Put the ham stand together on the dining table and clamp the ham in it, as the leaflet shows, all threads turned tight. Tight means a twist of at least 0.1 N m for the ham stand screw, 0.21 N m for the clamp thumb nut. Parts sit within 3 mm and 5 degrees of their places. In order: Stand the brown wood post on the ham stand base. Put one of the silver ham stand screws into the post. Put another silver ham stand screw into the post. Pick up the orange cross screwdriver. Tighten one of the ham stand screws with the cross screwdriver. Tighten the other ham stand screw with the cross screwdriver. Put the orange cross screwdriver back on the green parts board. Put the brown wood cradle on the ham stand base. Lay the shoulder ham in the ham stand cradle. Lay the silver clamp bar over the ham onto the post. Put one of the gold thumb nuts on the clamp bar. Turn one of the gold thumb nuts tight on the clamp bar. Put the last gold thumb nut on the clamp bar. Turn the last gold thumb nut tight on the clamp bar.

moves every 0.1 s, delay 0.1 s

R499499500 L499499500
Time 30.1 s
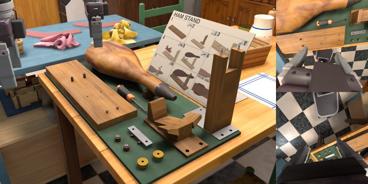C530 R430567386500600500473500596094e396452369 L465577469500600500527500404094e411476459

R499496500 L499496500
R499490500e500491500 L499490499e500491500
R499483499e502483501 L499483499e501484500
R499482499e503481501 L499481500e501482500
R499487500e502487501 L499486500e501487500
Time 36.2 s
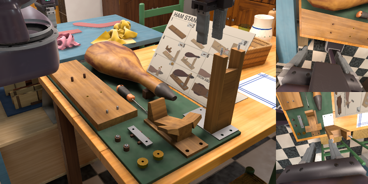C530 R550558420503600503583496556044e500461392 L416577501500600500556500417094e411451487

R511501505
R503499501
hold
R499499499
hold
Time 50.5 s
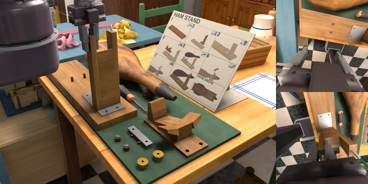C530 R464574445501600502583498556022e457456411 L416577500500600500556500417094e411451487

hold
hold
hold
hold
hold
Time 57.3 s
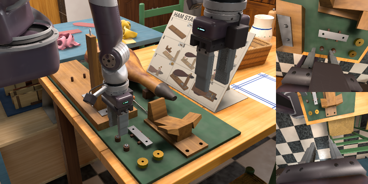C530 R537563367499600500582501557044e493452366 L485626411500600500556500417015e466501418

L498505500
L497505500
L497504500
L498504499
L498504499
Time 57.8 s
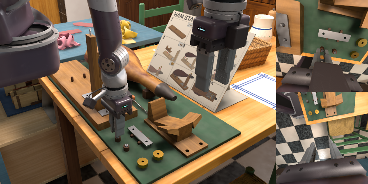C530 R537563367499600500582501557044e493452366 L484629410500600500556500417015e466504417

L498505500
L499505501
L499504501
L499503500
L499503500
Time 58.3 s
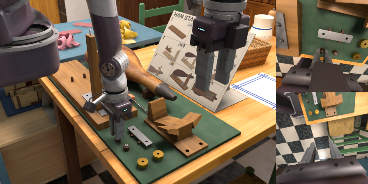C530 R537563367499600500582501557044e493452366 L484631410500600500556500417015e466506417

L499502500
L499502500
L499499500
hold
hold
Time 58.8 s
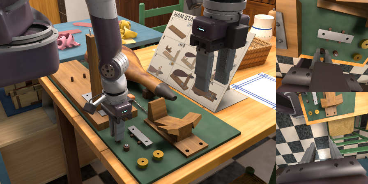C530 R537563367499600500582501557044e493452366 L484632410500600500556500417015e466507417

hold
hold
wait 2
L499499501500500500485
hold
hold
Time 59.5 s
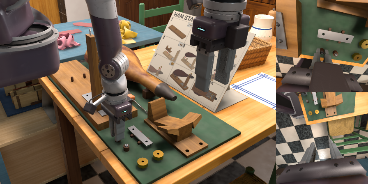C530 R537563367499600500582501557044e493452366 L484632410500600500556500417009e467507417

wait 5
L498499500
hold
hold
hold
L498489501
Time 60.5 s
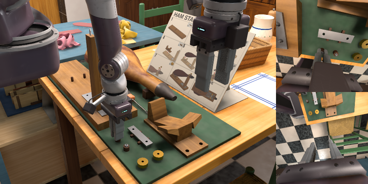C530 R537563367499600500582501557044e493452366 L484632410500600500556500417009e466506417

L495479501
L482478501
L467482501
L455486503500501500500
L449488508
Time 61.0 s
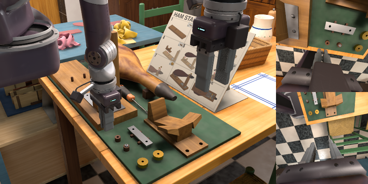C530 R537563367499600500582501557044e493452366 L469621411501600500556499417009e462495415

L450491519
L455495530
L461498540
L466499545
L469499547
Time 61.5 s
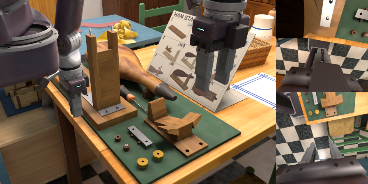C530 R537563367499600500582501557044e493452366 L449619428500600499555499417009e462493425

L469499548
L471499549
L478499549
L498500546
L520500542
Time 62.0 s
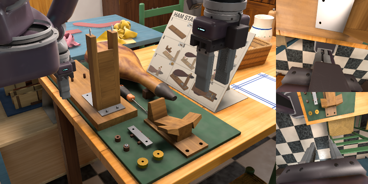C530 R537563367499600500582501557044e493452366 L438619453501600499555499417009e460495460

L536500537
L544500533
L545500530
L541500527
L531501521
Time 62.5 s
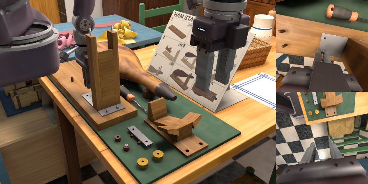C530 R537563367499600500582501557044e493452366 L460619470500600500556500417009e459492471

L520502514
L510502506
hold
hold
hold
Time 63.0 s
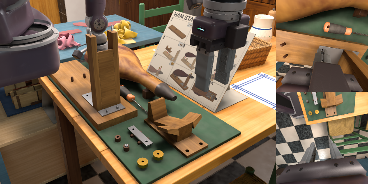C530 R537563367499600500582501557044e493452366 L465620474500600500556500417009e460493472

hold
L498501500
L497503498
L497503497
L497503497
L497504498
